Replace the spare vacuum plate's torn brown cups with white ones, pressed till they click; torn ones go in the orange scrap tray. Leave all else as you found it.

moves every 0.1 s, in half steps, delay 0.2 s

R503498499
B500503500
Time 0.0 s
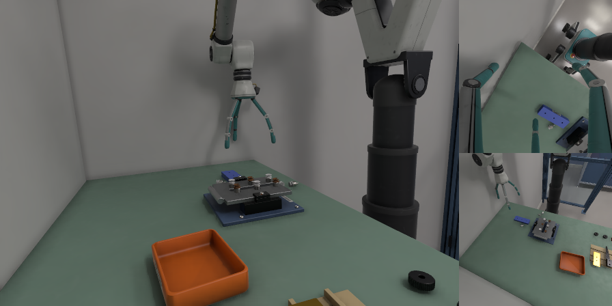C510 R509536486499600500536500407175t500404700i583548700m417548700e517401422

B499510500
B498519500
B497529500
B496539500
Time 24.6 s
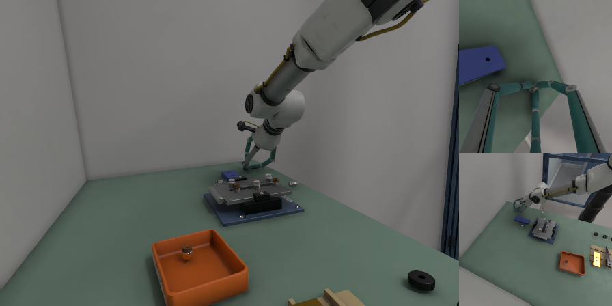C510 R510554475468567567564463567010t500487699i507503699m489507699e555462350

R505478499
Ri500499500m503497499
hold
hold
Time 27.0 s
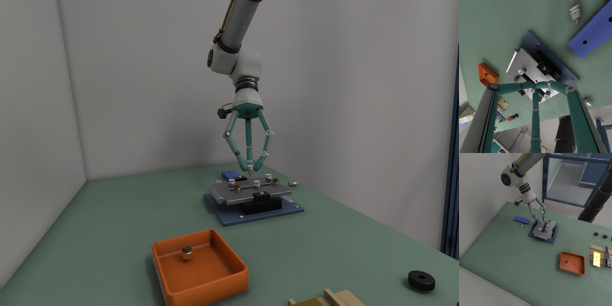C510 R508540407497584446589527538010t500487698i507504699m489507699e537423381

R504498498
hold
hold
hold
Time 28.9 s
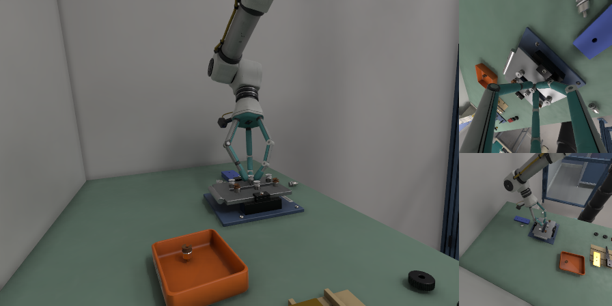C510 R508545405497584445589527537010t500487698i507504699m489507699e538430378

R504498498t500507498i497497498m506493497
R504500498t500506499i497497499m505494498
Rt500502500i499499500m502498500
Rt500499500i501501500m499501500
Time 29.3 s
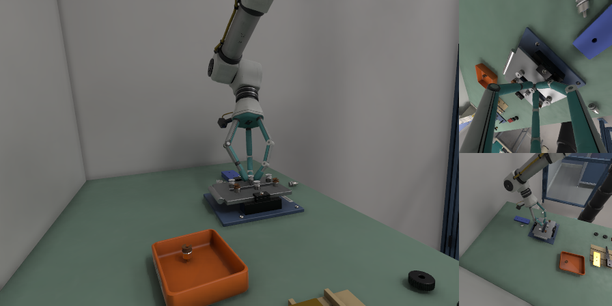C510 R508546405497584445589527537009t500488698i507503698m489507699e538430378

Rt500498499i502501500m498501500
Rt500498499i503502500
Rt500498500m498501500
R502494497503500499500i503502501
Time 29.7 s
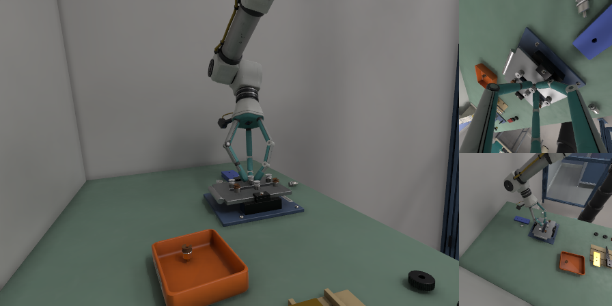C510 R508546405497584445589527537013t500485698i508503698m487508699e538430378

R501482494516500500500m499500500
R503468488533500499500t500501500i503503501
R505462480552500499500i502502501
R507466474567500498500t500500501i499500501m501499501
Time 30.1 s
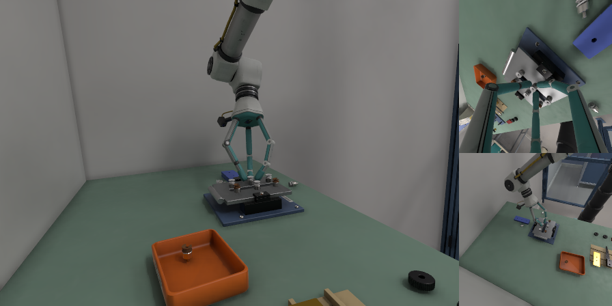C510 R508544405497588452589524539017t500484699i510505699m486509699e539427371

R505476473571500499500t500502501i497498500m503498500
R503484476567500498500t500503501i496498500m504498500
R502494485547500500500t500504500i495498500m505497500e560530410
R501502494t500505500i496498500e528520461
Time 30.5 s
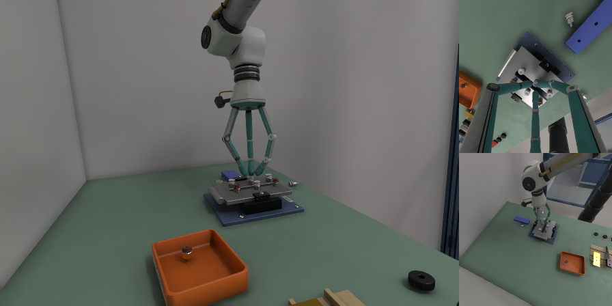C510 R508540403499599490589505545012t500486699i509505699m488507699e551427342

R502508501t500505500i496498500m504497500e506512494
R501514503t500505500i496498500m504497500e496512507
R502514501t500505500m504497500e496512507
R503514499t500505500m505497500e496514507
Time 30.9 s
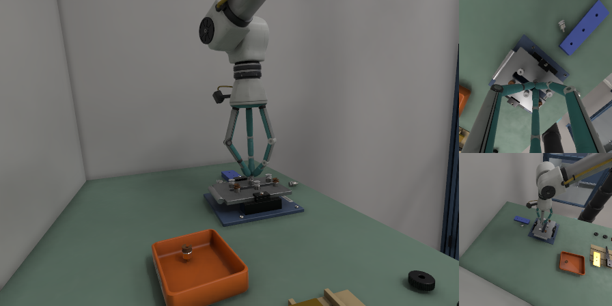C510 R508542403500600500589500545001t500492700i504503700m493504700e554429336

R505518496t500504499i497497499m506498498e496514507
R505520496t500508496i491493496m512494494
Rt500512494i485490493m517491491
R505518496499500497500
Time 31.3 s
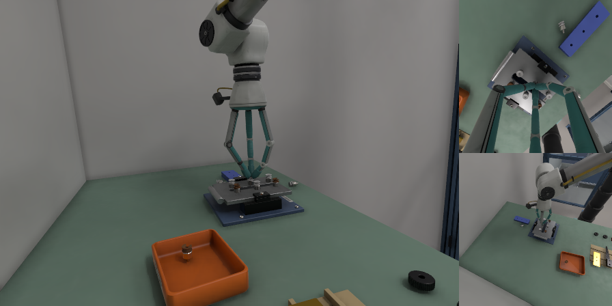C510 R508542403499600501589501545000t500493700i503503699m493503700e554430336

Rt500513495
hold
hold
R505504496t500511496i488492495m515492494
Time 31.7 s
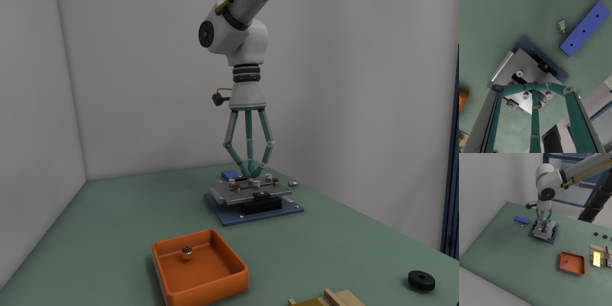C510 R508542403500600501589500545000t500493699i502502698m494503699e554430337

R508492495t500505498i496496498m508496497
R520482491t500494500i509504501m496503500
R540476485t500489501i514507502m490506501
R568484473t500489501e525474466
R585500465i507504501e527464467
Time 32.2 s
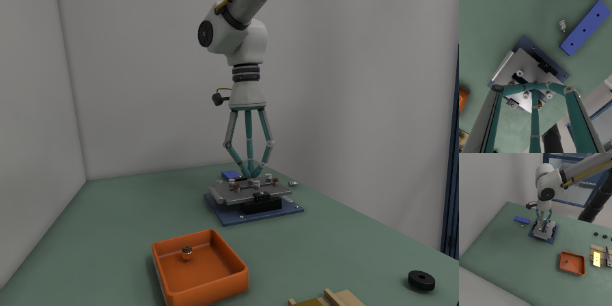C510 R509541403500600500589500545003t500491698i506503698m493504699e556428334

R567520471e517480480
R538530484e500496500
R515528495e492512509
Re493508507
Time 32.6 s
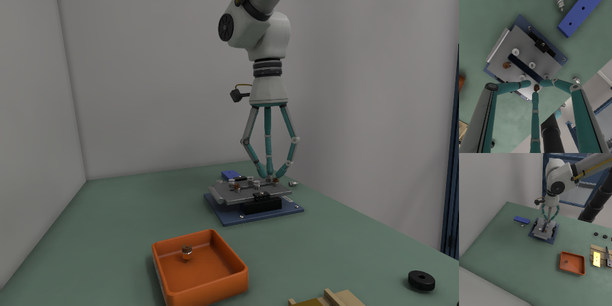C510 R521542397500600500589500545024t500482699i516509700m484509700e559424330

hold
Rt500503500i497498500m503499500
Rt500505500i495497500m505498500
Rt500505500m505497500
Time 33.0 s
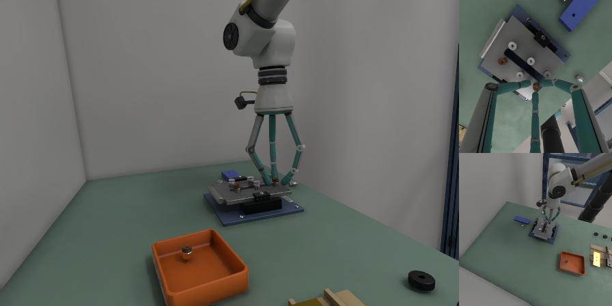C510 R521545397500600500589500545024t500482699i516509700m484509700e559425330

R503498499t500505500i495497500m505497500
Rt500505500i499500500m505497500
Rt500505500m505497500
Rt500503499i495497498m504498498
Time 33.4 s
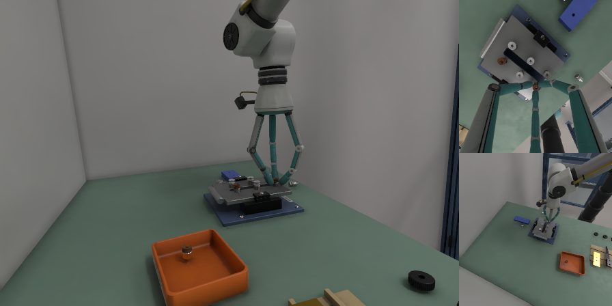C510 R521545397500600500589500545012t500488700i511507700m490506700e559425330

Rt500507497i488492495m510494495
R504498500t500509496i485491494m513493494
R511498502
R516498505m512494495
R519498507t500511496
R519498507t500511496
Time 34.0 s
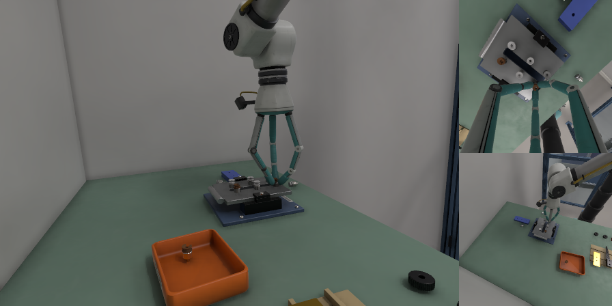C510 R522545398500600500589500545009t500489699i510505699m491504699e559425330

Rt500513496i485494495m513495495
Rt500515495i484494494m514495494
R506500501t500517494i483494493m515495494
R501500498
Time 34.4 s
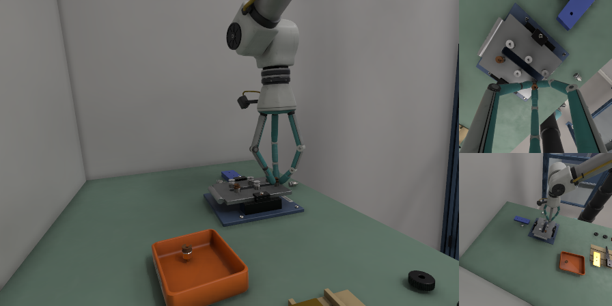C510 R523545398499600500589501545009t500486700i510503699m492503699e559424330

R498498496m514494494
R496494495i483492493
R498486496
R499478497t500512496i486491494m513493495
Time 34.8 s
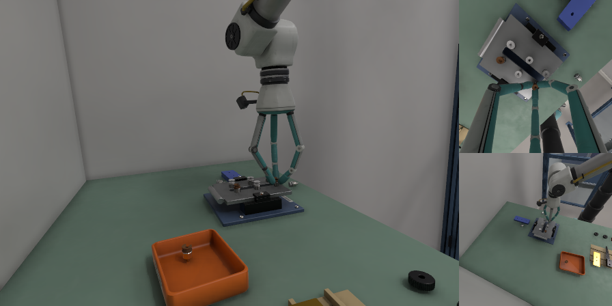C510 R522545398500600500589500545008t500488699i510505699m492504699e559425330

R501466498t500509497i489492495m511494496
R504460498
R504468498
hold
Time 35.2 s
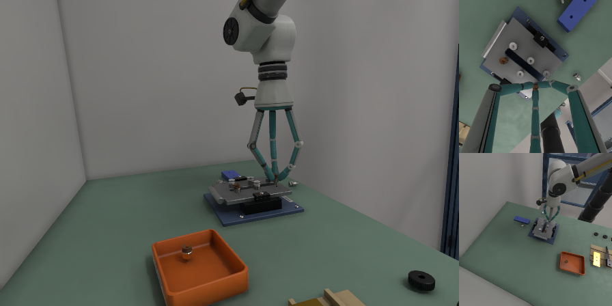C510 R521541397500600500589500545009t500489699i510506699m492505699e560422329

hold
hold
hold
hold
R490490478500488500500
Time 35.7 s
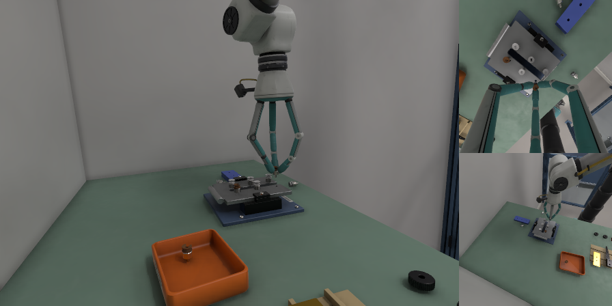C510 R522538397500600500589500545009t500489699i510506699m492505699e560421329

R474484451500478500500e501448503
R451482411500472500500e500426507
R434486382499472502500e502424508
R424494364500472500500e506452501
R419500357502474501500e505478499
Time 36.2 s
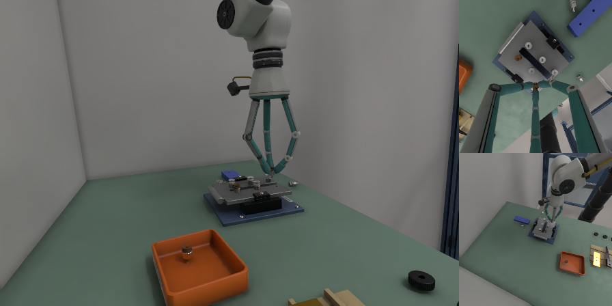C510 R516536388501600500583500556009t500489699i510506699m492505699e561411329

R418504354501476503500e501500498
R418510354499478502500i488491495m510492495e495522501
R419516357499476502500e493544500
R421522360499476502500e489564503
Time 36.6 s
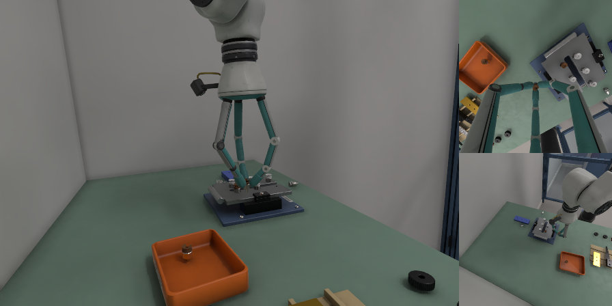C510 R500537364501600501573499568009t500489699i510506699m492505699e562409328

R428532372499472502500t500511497i486491494m512492495
R442538392499472502500t500512496i484490493m514491494
R464544429499476502500t500514495i482489492m515490493e486584515
R482542463499484502500e495570511
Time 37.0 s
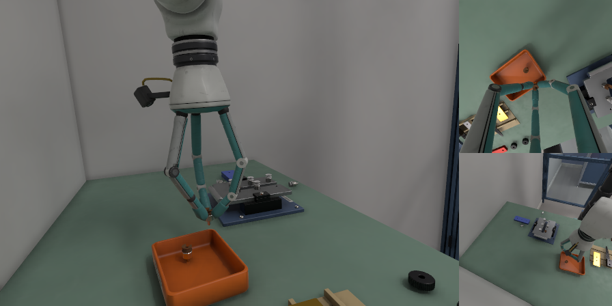C510 R486542340501600501562499578009t500489699i510505699m492504699e560422328

R496528488e498546508
R502512497t500509497i488491495m510493496
hold
R504498500499500502500
